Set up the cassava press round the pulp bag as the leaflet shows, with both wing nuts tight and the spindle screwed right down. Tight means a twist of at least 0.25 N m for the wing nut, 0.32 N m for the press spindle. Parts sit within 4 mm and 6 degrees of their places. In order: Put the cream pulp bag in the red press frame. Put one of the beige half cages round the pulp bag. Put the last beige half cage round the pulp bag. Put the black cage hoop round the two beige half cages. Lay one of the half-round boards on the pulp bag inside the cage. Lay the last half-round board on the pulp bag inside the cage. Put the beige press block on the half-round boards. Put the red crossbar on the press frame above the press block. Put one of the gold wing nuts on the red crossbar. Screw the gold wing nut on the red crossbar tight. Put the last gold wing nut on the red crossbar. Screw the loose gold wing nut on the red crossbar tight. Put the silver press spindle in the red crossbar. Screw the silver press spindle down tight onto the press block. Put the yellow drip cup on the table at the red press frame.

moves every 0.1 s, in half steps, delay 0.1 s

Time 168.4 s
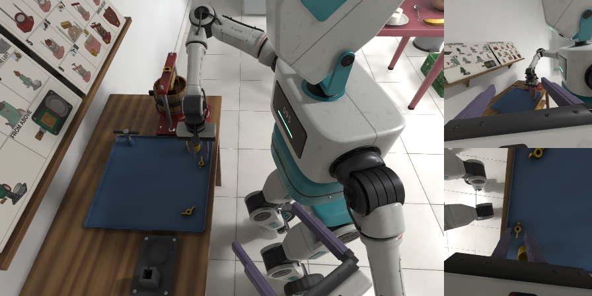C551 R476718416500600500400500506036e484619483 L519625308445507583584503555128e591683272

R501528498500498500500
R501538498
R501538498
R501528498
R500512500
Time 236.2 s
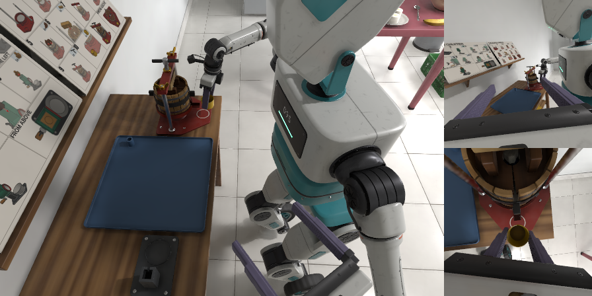C551 R481712485483598505531500595054e555644522 L519625308445507583584503555128e591683272

R501542503
R500520500
R500506500
hold
hold
hold
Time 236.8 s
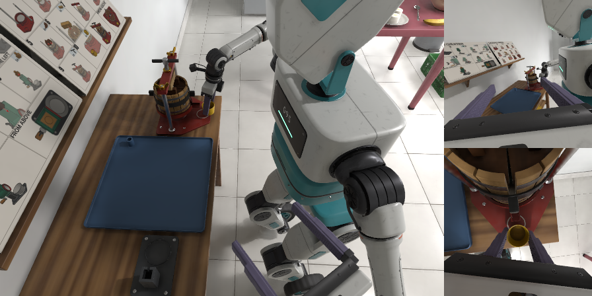C551 R481720486482598506531500595054e556643522 L519625308445507583584503555128e591683272

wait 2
R496506499e491486503
R494512500e480480502
R494512500
R494508500500500500500
R485504501
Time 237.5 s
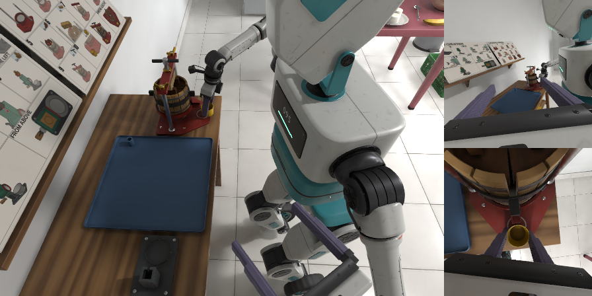C551 R480722486482598506531500595054e553640523 L519625308445507583584503555128e591683272

R475500500
R475500500
R481500500
R489500501
hold
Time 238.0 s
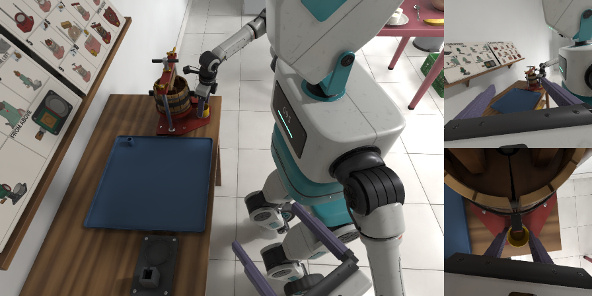C551 R474723486482598506531500595054e547639523 L519625308445507583584503555128e591683272

R500502500
R502504501
hold
hold
R500502500500500500516
hold
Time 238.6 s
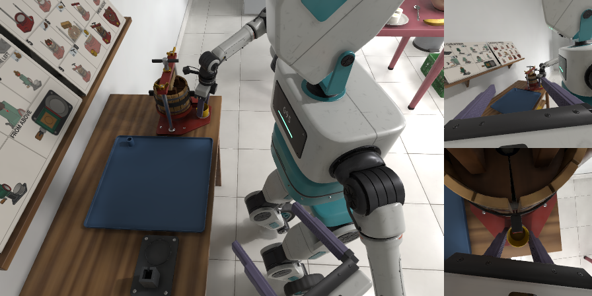C551 R474723486482598506531500595054e547638523 L519625308445507583584503555128e591683272

hold
hold
R500496500
R512486496
R523474493
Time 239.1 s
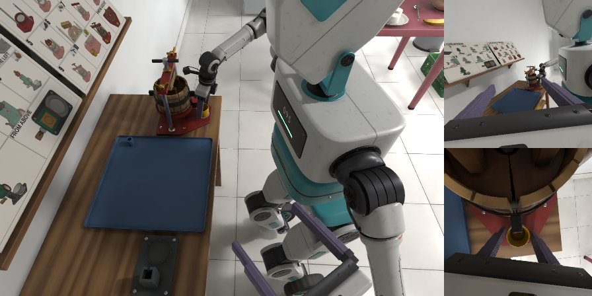C551 R474723486482598506531500595070e547638523 L519625308445507583584503555128e591683272

R534464494
R538454500
R540446518
R540440539
R540438551e575524485
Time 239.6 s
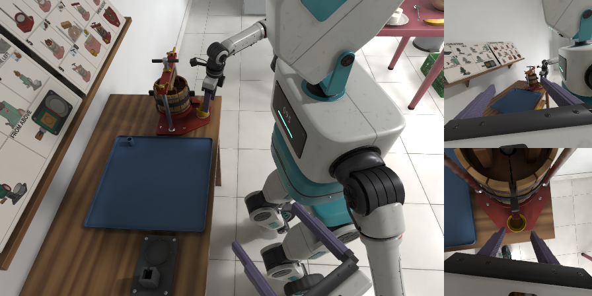C551 R483712486482598506531500595070e559641522 L519625308445507583584503555128e591683272

R539438553e567524482
R536442550e552516484
R531450546e536508487
R522462535e520504492
R514476521e512504496
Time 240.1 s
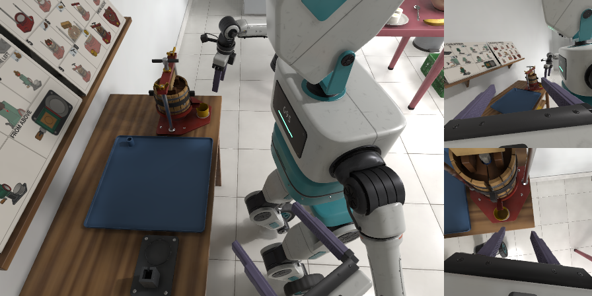C551 R494696500482598506531500595070e576646517 L519625308445507583584503555128e591683272

R507488511
hold
R499500502
hold
hold
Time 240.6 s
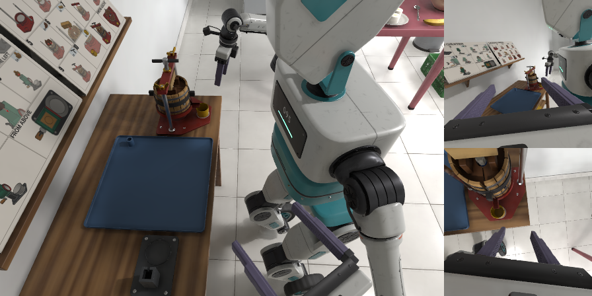C551 R495692503482598506531500595070e578647517 L519625308445507583584503555128e591683272

hold
hold
hold
hold
hold
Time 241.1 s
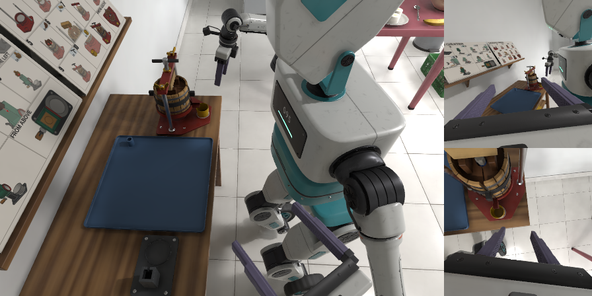C551 R495692503482598506531500595070e577647517 L519625308445507583584503555128e591683272

hold
hold
hold
hold
hold
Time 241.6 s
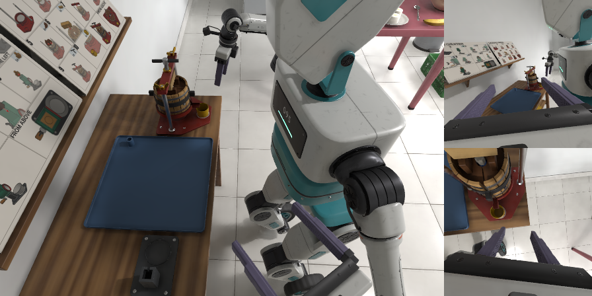C551 R495692503482598506531500595070e577647517 L519625308445507583584503555128e591683272

done
